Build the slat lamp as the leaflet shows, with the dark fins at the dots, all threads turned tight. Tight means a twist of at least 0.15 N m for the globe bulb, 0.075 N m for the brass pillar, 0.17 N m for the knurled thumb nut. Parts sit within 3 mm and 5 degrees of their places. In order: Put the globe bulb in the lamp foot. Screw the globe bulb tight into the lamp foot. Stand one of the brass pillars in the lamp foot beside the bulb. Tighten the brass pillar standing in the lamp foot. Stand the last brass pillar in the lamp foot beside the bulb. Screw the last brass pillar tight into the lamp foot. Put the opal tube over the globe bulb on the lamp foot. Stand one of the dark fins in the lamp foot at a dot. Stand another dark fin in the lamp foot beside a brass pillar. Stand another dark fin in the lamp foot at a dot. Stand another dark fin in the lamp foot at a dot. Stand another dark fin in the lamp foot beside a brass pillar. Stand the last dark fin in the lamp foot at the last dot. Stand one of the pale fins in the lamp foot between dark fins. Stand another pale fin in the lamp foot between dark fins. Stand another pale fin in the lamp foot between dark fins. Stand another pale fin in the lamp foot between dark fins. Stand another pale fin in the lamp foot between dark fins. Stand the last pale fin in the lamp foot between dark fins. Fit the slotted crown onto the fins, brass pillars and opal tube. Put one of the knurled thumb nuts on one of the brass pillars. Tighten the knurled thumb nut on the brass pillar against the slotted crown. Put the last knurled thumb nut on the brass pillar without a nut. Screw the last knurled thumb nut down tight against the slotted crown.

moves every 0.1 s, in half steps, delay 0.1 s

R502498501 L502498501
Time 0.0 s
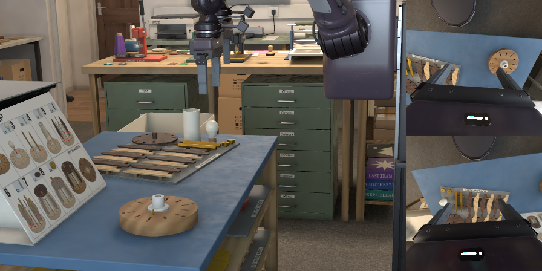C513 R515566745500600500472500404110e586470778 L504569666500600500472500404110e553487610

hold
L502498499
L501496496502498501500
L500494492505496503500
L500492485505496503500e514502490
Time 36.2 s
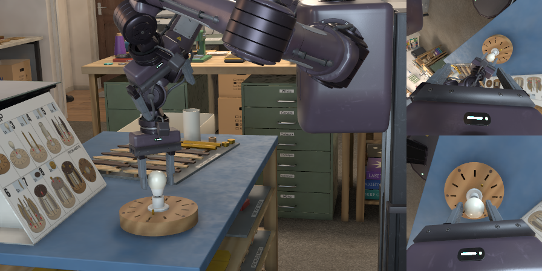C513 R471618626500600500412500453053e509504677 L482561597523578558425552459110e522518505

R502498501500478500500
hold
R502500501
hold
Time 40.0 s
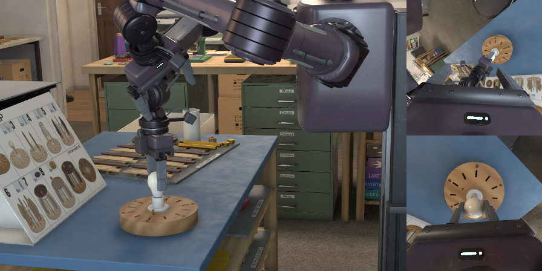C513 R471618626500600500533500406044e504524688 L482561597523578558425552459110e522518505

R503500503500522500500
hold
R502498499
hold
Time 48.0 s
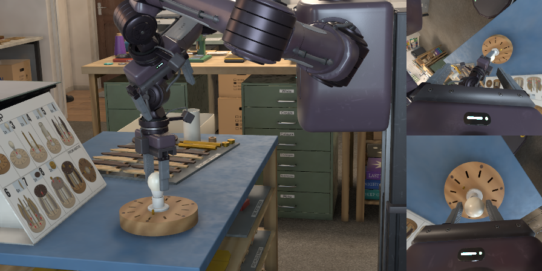C513 R471617626500600500554500416055e504522688 L482561597523578558425552459110e522518505

R507454517500494500500e510468512
R508462535500488500472e514468525
R512474561500478500500e520470546
R516484583498468501500e527474565
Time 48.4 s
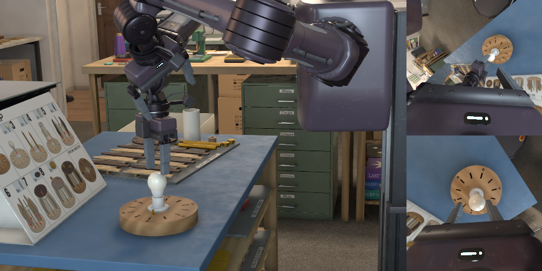C513 R472608630499600500558500419055e507514691 L482561596523578558425552459110e522518505

R519492599498462501500
R520498605500458500500
R521502606500458500500
R519506607500458500500
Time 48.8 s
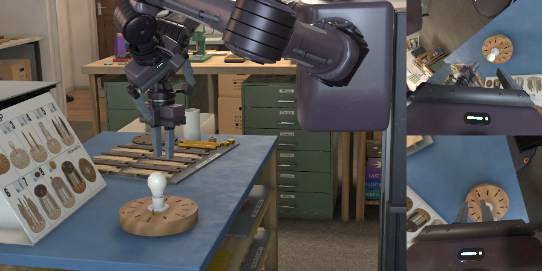C513 R475606650499600499579500438027e514510709 L482561597523578558425552459110e522518505

R520510609502456499500e548494563
R520514609502456499500e550494556
R519516607500458500500e550510556
R519518607500458500500e548526557
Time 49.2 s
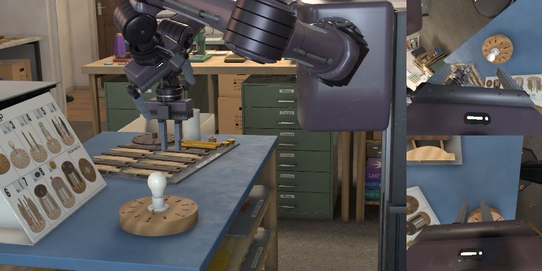C513 R479609674500600499595500468027e526508725 L482561597523578558425552459110e522518505

R519518607502456499500e550532556
R519518607502456499500e550536550
R521520606502458499500
R521518606502458499500
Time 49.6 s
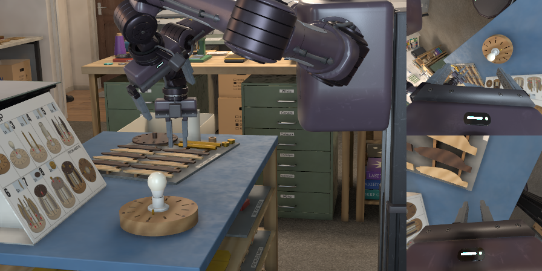C513 R482613698501600499600499500027e538515738 L482561597523578558425552459110e522518505

R521514606502456499500e546528530
R521514606502456499500
R520514605502456499500
R520514605500458500500e537526518
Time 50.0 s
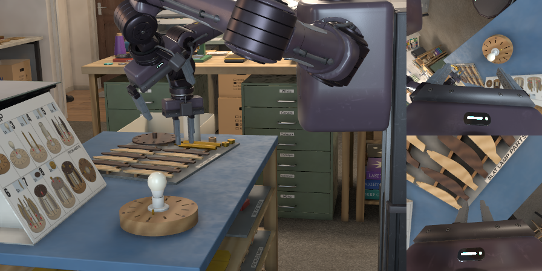C513 R486617722502600499595499532027e551521746 L482561597523578558425552459110e522518505

R520514605500458500500
R520514605501456502500
R518514605501456502500e521524508
R520516603501456502500e514526506
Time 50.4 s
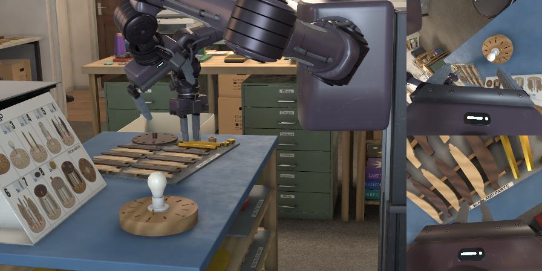C513 R490620745501600499579499561027e559526749 L482561597523578557425552459110e522518505

R521518600501458502500e501518502
R517516593501460502500e494512500
R514514577502466501500e489512499
R512510555502474501500
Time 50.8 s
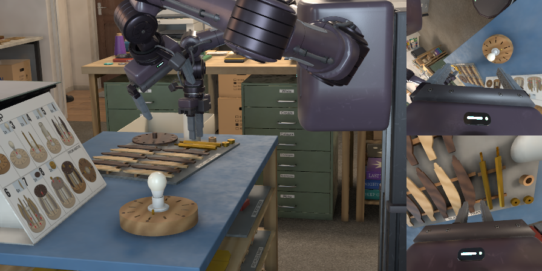C513 R494625768500600499556501583027e561530750 L482561597523578557425552459110e522518505

R508504533501484502500
R505500515
hold
hold
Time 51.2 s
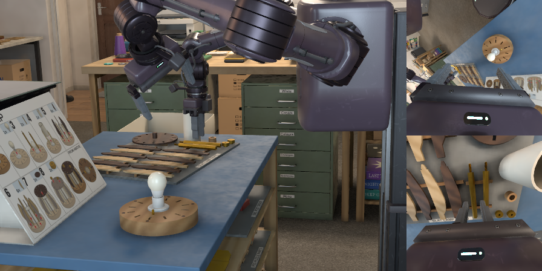C513 R496626777500600499544501590027e560532750 L482561597523578557425552459110e522518505

hold
hold
hold
R502498493
hold
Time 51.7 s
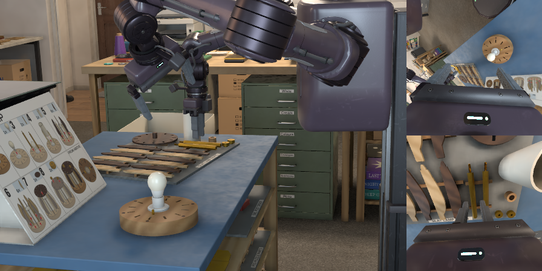C513 R496626777500600499544501590027e560532750 L482561597523578557425552459110e522518505

R501496496
hold
hold
R501504498
